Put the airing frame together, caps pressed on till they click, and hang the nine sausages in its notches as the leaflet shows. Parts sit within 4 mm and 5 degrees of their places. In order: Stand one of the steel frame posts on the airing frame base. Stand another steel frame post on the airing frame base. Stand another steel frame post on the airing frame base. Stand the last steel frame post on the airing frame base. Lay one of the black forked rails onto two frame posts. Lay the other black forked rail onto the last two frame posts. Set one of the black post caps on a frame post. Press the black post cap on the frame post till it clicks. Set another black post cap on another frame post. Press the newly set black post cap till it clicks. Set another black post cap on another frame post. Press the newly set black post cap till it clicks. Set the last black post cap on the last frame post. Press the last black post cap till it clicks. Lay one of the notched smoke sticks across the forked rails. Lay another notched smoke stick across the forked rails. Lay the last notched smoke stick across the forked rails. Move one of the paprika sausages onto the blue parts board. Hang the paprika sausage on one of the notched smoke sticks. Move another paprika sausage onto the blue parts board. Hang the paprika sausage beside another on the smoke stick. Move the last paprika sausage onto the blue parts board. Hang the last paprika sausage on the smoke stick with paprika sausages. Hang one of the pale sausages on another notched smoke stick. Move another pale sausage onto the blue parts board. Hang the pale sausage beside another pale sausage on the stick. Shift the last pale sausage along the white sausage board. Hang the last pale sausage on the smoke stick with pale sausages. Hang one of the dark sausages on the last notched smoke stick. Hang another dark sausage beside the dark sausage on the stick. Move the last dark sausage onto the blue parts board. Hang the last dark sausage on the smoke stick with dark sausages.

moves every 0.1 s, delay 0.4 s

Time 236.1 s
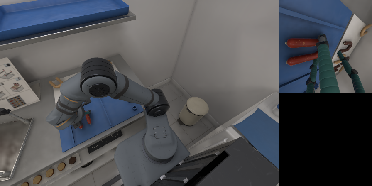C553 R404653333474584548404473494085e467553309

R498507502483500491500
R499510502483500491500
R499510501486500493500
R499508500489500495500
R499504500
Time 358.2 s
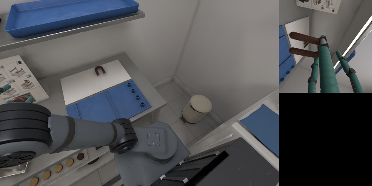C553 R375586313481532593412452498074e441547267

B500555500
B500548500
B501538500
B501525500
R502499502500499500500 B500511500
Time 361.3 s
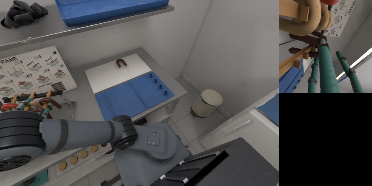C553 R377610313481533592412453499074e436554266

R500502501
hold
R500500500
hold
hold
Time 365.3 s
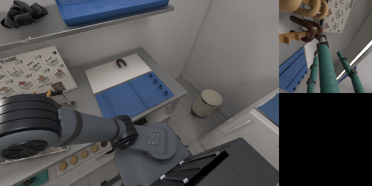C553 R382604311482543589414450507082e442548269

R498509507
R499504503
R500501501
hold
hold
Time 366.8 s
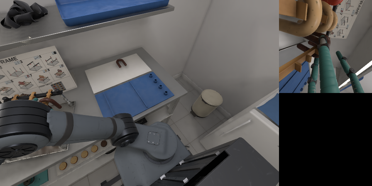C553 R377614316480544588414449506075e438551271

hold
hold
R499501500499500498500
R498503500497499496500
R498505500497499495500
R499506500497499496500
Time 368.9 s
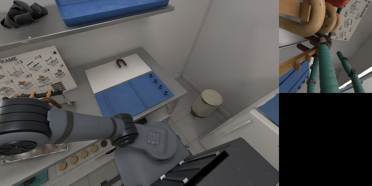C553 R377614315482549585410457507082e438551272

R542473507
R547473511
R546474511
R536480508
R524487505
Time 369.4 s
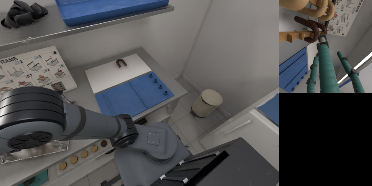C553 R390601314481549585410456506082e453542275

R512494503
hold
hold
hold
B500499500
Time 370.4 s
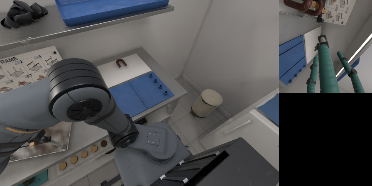C553 R408592318483549585410457507082e470536282

B500442500
B499439500
B499438500
B500440501
B500447501
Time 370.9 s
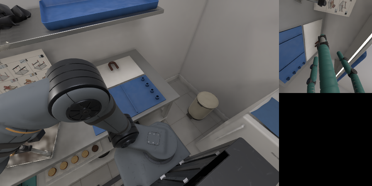C553 R407592318483549585410457507082e469536282

B499454500
B499464500
B500476500
B500489500
hold
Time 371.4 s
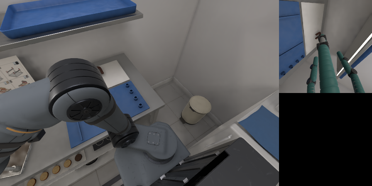C553 R407592318482550585410457507082e469536282

R498500498
hold
hold
hold
hold
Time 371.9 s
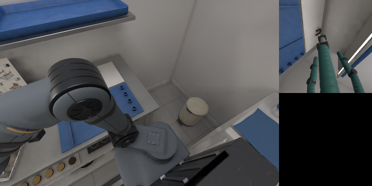C553 R408592318482549585410457506082e470536282

hold
R499501501
R496503505499500498500
R491508510498499496500
R486513517497498493500
R482519525495497492500
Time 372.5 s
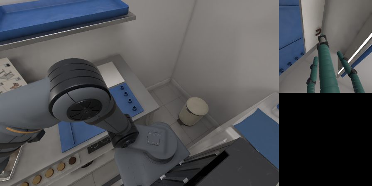C553 R407592318482549585410457507082e469536282

R478524533493496491500e481506520
R476529541492496490500e479509527
R474534550490495491500e479511533
R474538557489494493500e481513540
R477541565489493495500e484516546
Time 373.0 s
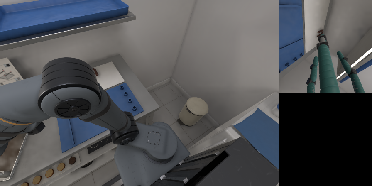C553 R402598326486555582406466507082e464538285

R481541572489493498500e490518552
R485540579489493501500e496520558
R491538582490492504500e503521560
R498535584493493506500e510523560
R505529583496494508500e515524558
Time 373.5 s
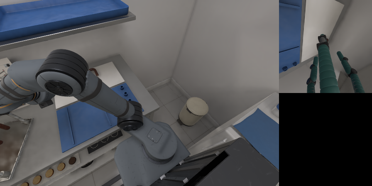C553 R387620359490572569401484503082e449548310

R511524579498495508500e520523553
R516519573500496508500e523521547
R518515563501497508500e523518540
R518510552502498507500e523515531
R515506538502498505500e518512523
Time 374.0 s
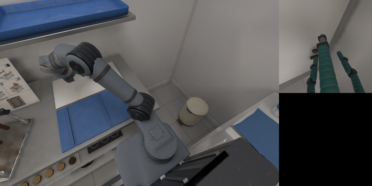C553 R386639404479579558403477495082e453561341

R509503523502499503500
R504501510501500502500
R501500503
hold
hold
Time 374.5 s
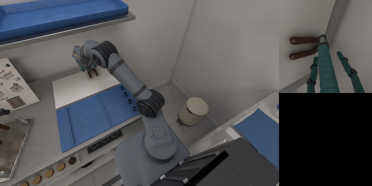C553 R395646432469575558406468491082e462569356

hold
hold
hold
R499500499
hold
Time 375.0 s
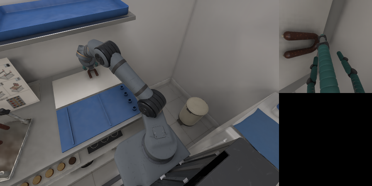C553 R396646434468574558406467491082e462569357

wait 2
R499501500
R498507500
R497514499
R497518498500499500500
R497516499
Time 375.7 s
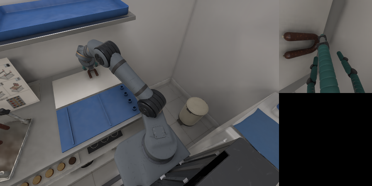C553 R395646434468574558406467491082e462569356

R498510499
hold
hold
R500502500500500500490
R500502500500500500490
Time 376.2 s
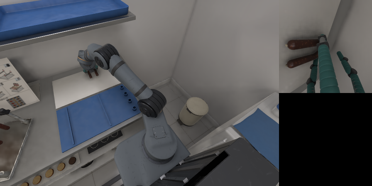C553 R393653433467574558406467490082e460574357

R500502500500500500490
hold
hold
R501501501
R501494500
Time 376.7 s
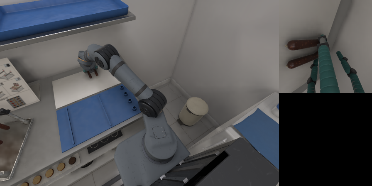C553 R393653433467574558406466490077e460574358

R502485497500500499494
R504480485500500500500
R508482471
R510490458
R510498449
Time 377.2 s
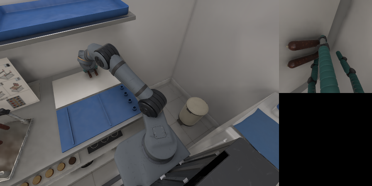C553 R394650432467574558406467490075e461571356

R509501444
R508501444499501499500
R508502444
R508502445
R508501445
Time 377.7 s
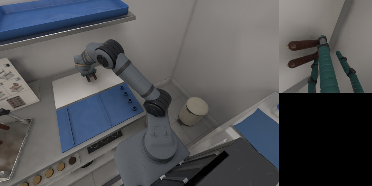C553 R398645409466573559407466490075e469561343

R508501445
R508501445e507496471
R507501446500500499500
R507501456
R504501470
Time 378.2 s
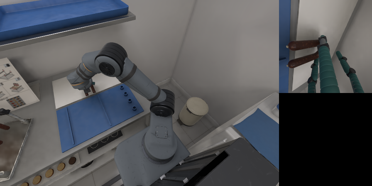C553 R403646378467574559407466490075e474556327

R502502485
R501501495
hold
hold
R500503500
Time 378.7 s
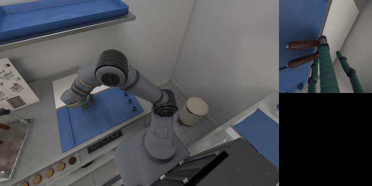C553 R405646359467574559406467490075e476555317

R500507500
R500511500
R499514500
R499512500
R501509500
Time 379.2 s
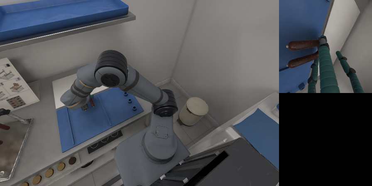C553 R405647358468574559406467491075e475555317

R501504500
hold
hold
R500500500500500500510
hold
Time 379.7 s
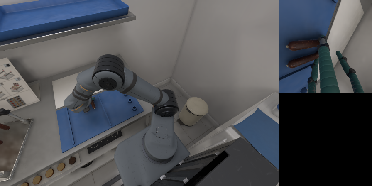C553 R405653358467574559406466490075e473558316

hold
hold
R500498499
R500492499
R500486501498500499500
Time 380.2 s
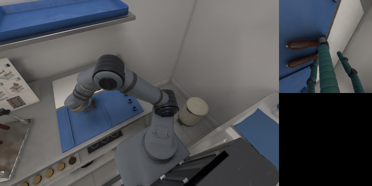C553 R405653358467574559406466490085e473559316

R499484502495500497500
R499488502491500494500
R499495503487500492500
R498500503485500492500
R498502502485500492500
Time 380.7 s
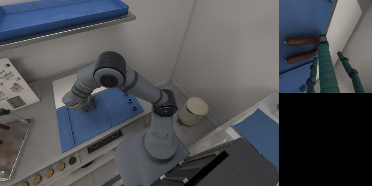C553 R405648358469577556406468491085e474555318

R498502501488500493500
R498502501491500495500
R500502500495500497500
hold
R500500500
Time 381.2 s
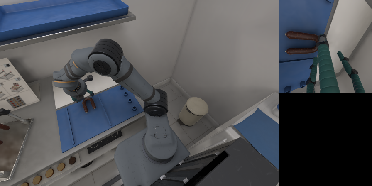C553 R405647360481592534402481498085e470551326

hold
hold
hold
R500505501495500498500
R500511501490500495500
R499516502487500493500
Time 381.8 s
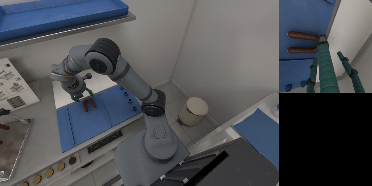C553 R404648360484594530401483499085e468552327

R498517501485499491500
R499515500486499492500
R499512501489499495500
R500507501494500497500
R500502500
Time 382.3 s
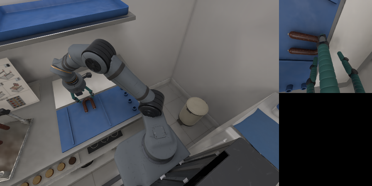C553 R404654360494599512400494500085e460557335

hold
hold
R500500500500500501485
hold
hold
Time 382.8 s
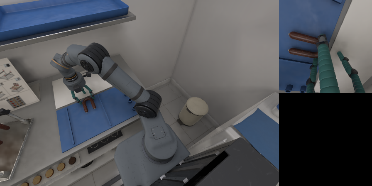C553 R404657360500600501400500500085e455562339

hold
R500500501
R500499501501500501500
R500493500504500502500
R500486499507500503500
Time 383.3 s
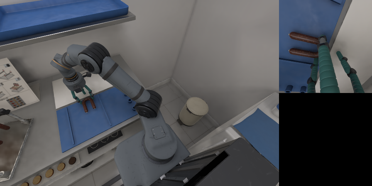C553 R404657360499600501400499500077e455561339

R501481499511500506495
R501480498515500508500
R501478494516501508500
R499475489516502508500
R495470479517503507500
